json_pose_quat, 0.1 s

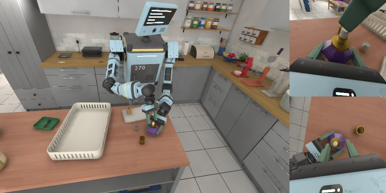R 607 -77 121, 33 10 -94, 39 -92 4, 49. L 611 -70 26, 64 -67 -37, -73 -69 0, 80. Base. Camera 1198 -322 744, -79 24 -57, 25 97 6
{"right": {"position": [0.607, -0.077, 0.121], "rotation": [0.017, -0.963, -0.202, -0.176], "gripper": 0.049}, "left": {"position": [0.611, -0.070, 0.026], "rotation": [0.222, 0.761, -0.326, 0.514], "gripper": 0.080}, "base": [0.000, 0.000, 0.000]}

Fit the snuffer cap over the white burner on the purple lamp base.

{"right": {"position": [0.595, -0.103, 0.117], "rotation": [-0.010, -0.924, -0.359, -0.131]}, "left": {"rotation": [0.221, 0.762, -0.327, 0.514], "gripper": 0.070}}
